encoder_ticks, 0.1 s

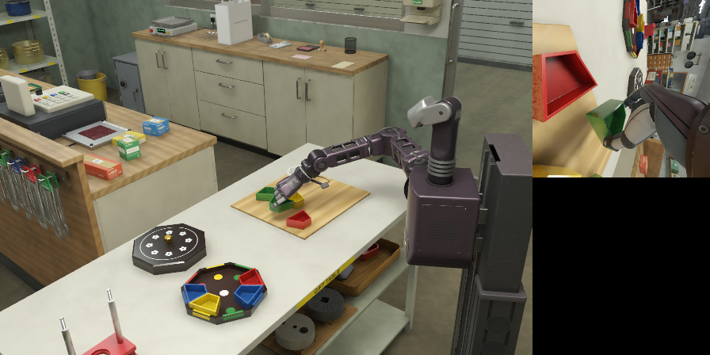R joints 69 80 -79 103 80 -30 -51, 531 -351 83, 56 -32 -77, 46 89 -3, 36, tips 13 6 105, 13 72 106, 5 36 56, -8 34 51, -17 33 46. Torso joints 590. Base. Camera 220 1241 1013, 19 -87 -46, -98 -19 -5
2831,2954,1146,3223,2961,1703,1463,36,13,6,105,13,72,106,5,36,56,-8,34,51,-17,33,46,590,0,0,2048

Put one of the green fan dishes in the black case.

2855,2933,1166,3258,2909,1650,1538,21,14,24,103,14,55,104,5,36,55,-8,34,50,-17,33,45,590,0,0,2048
